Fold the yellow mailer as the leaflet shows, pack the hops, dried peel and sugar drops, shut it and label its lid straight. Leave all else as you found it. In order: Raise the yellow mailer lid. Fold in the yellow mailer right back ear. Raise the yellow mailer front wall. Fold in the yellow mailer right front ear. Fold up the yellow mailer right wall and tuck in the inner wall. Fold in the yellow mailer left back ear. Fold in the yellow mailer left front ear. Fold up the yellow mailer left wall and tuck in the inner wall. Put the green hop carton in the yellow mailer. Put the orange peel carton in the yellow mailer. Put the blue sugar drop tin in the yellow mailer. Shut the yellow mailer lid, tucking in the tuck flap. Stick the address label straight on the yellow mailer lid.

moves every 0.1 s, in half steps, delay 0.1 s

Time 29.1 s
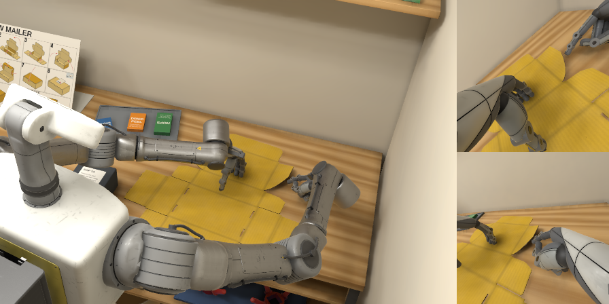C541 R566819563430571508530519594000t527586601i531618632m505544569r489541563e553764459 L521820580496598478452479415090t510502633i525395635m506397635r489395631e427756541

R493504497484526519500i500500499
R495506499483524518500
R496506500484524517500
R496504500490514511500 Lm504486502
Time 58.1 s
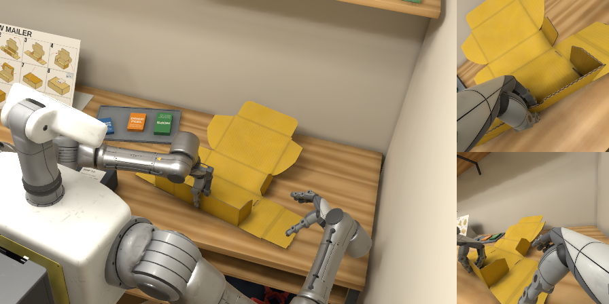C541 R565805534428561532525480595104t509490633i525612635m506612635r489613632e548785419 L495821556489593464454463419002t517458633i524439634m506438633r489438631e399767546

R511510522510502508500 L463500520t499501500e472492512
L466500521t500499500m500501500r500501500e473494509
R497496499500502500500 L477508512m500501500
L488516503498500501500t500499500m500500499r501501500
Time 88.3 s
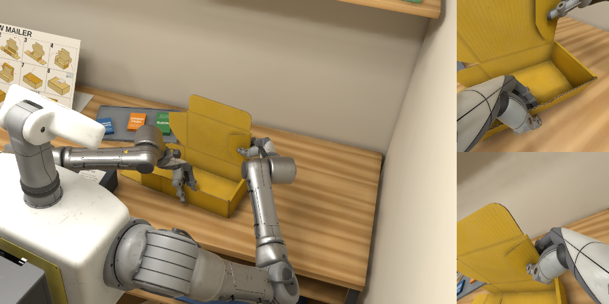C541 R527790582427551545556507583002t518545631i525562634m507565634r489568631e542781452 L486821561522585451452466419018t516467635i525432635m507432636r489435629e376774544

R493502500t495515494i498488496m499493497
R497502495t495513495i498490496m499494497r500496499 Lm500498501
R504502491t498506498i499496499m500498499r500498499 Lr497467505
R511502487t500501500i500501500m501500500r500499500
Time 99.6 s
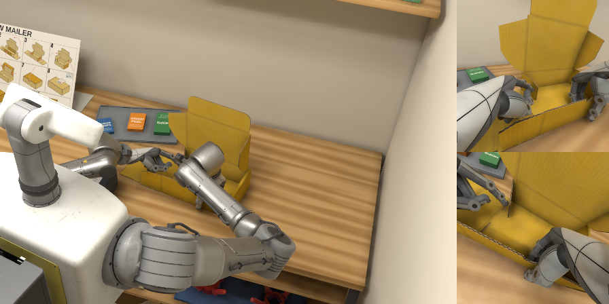C541 R499823557477594474546534582012t515531635i523560632m506561630r489562629e540770469 L471819577558577472451506413000t527415602i531383631m506456571r489459563e352788524

L571502520521488515500
L564502532520488514500
L542502526513492511500
hold
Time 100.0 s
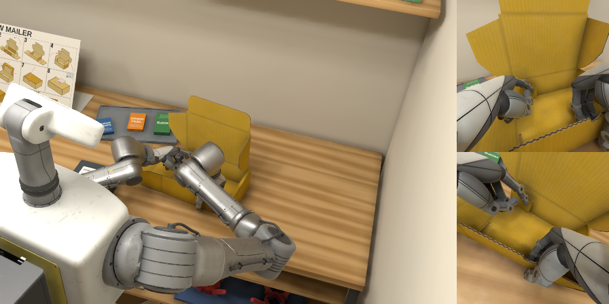C541 R499823557477594474546534582013t515531635i523560632m506561630r489562629e540770469 L484819582551585488457513411000t527415602i531385632m506456571r489459563e370793521

hold
L500502500i501496499
L483502487494504494500i501495499
L456500470484510489500i501494498
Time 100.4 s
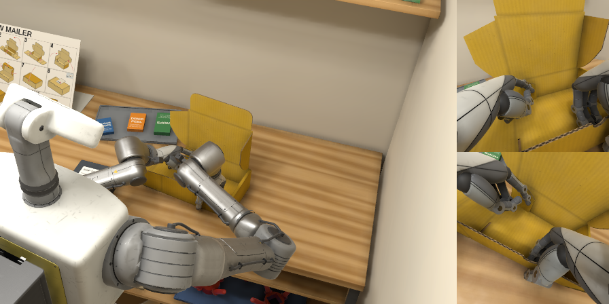C541 R499823557476594474546534582013t515531635i523560632m506561630r489562629e540770469 L485819582551585489457514411000t527415602i531385632m506456571r489459563e373793521

L431500471477514486500i500495498
L420498483476514484500i500496498
L416500497476514484500i500499500
L416498509476514487500i500501501
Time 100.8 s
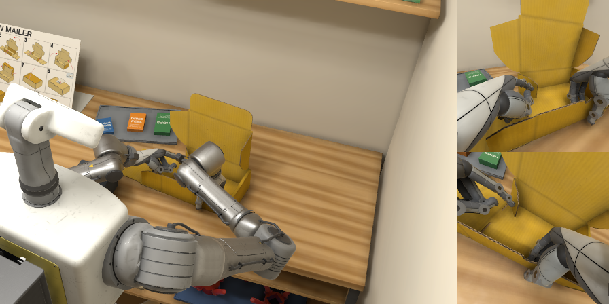C541 R499823557477594474546534582013t515531635i523560632m506561630r489562629e540770469 L471819577558577472451506413000t527415602i531379630m506456571r489459563e357791522

L417492513479512489500i500502501e412432539
L420484511486510492500e419432533
L431478506499508505500e437440524
L447472504511510519500e459450520
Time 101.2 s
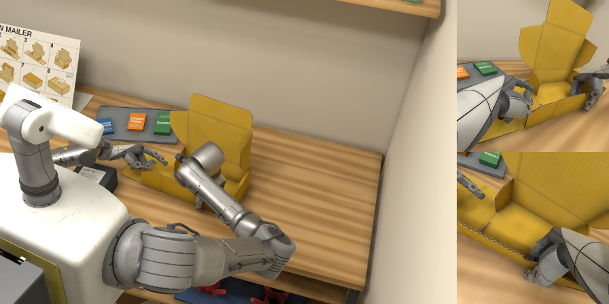C541 R499823557477594474546534582013t515531635i523560632m506561630r489562629e540770469 L454816578560569459444500417000t527415602i531381631m506456571r489459563e338778528

L456468505517510525500
L460468503518510526500
L461470501519510528500
L463472497519510528500
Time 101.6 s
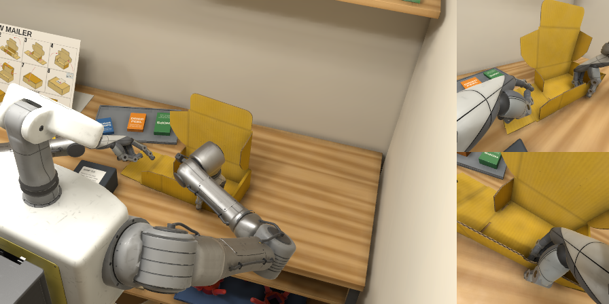C541 R499823557477594474546534582013t515531635i523560632m506561630r489562629e540770469 L443811579544583466439500421000t527415602i532381631m506456571r489459563e330769531

L469474491519510528500
L475480482518510526500
L483488484513508518500
L495496491505504509500
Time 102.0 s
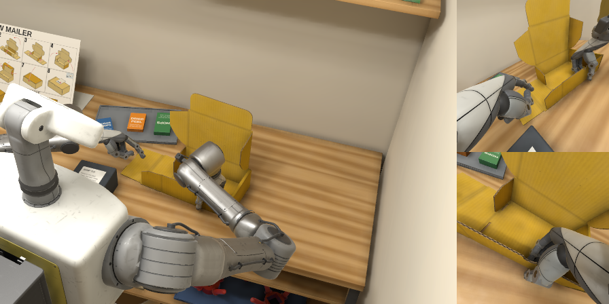C541 R499823557477594474546534582013t515531635i523560632m506561630r489562629e540770469 L436806577525594476434499425000t527415602i532381631m506456571r489459563e326762533

L502500499
hold
L502500499
L498498485505504509500
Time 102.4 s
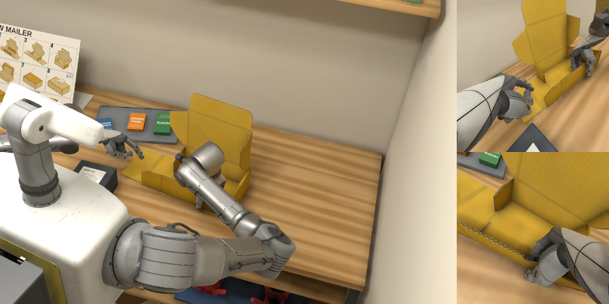C541 R499823557477594474546534582013t515531635i523560632m506561630r489562629e540770469 L436806577523595477433498426000t527415602i532381631m506456571r489459563e326761534

L490494468514506519500
L490494460520508525500
L496500458521510527500
L510518454521516523500
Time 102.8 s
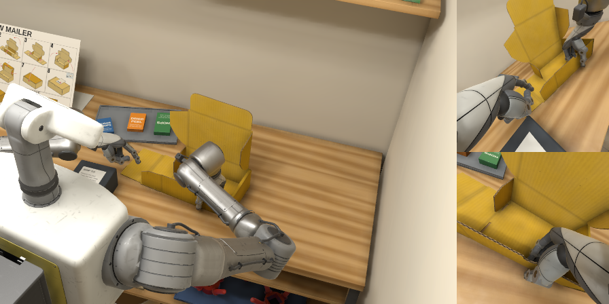C541 R499823557477594474546534582013t515531635i523560632m506561630r489562629e540770469 L433806571509599487430497428000t527415602i532381631m506456571r489459563e325761534

L524538451520520518500
L527534463513514511500
L523516484505504504500
L518504515497496499500
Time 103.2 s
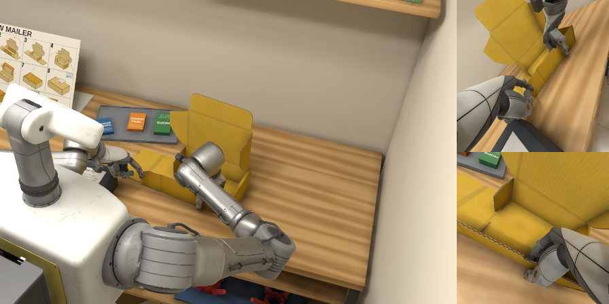C541 R499823557477594474546534582013t515531635i523560632m506561630r489562629e540770469 L436811563498600498424497435000t527415602i532381631m506456571r489459563e330766534

L519502540495492496500
L531500547491488494500
L543500540488484491500
L555496530487482494500i499500500
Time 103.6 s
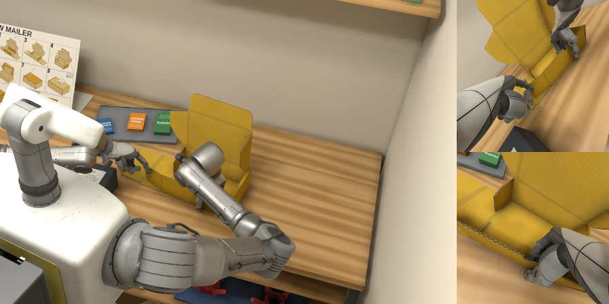C541 R499823557477594474546534582013t515531635i523560632m506561630r489562629e540770469 L442812570501600493428496430000t527415602i532382631m506456571r489459563e336767536

L563494518487482501500i499499499
L568490503485482507500i499498499
L569490491487484510500i500497499
L568486477489490516500e592494533
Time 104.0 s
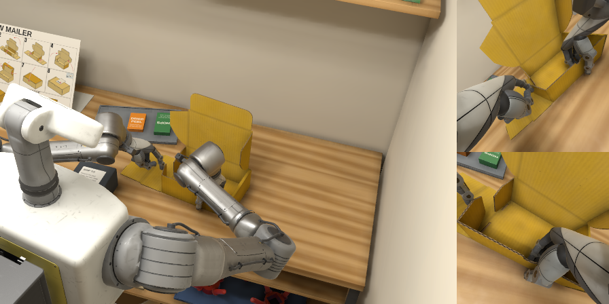C541 R499823557477594474546534582013t515531635i523560632m506561630r489562629e540770469 L455811573502598482438487422000t527415602i530383631m506456571r489459563e350770541

L564484466490494522500i501498499e595486534
L551486457495498522500
L538490451496500516500i502498499
L522494444498502513500
